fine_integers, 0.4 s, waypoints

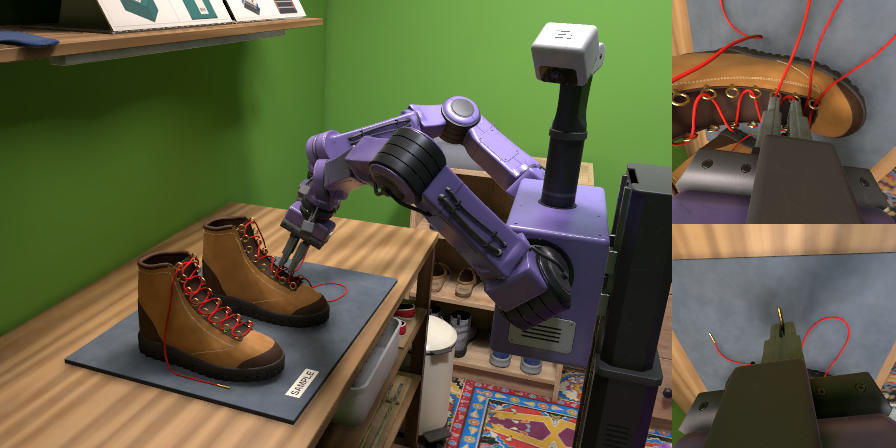R 579 -117 116, 13 -2 -99, -98 -12 -13, 4. L 558 77 124, 42 1 -91, -91 -2 -42, 12. Base. Camera 58 1267 671, 30 -89 -34, -94 -33 4
57850,-11707,11562,-22926,20310,-1643,371,55814,7734,12399,-19992,19621,-4331,1209,0,0,0

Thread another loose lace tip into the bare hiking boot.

54356,-18929,21840,-22791,18673,-5212,6,55800,7706,12371,-19987,19618,-4325,1209,1,0,-2
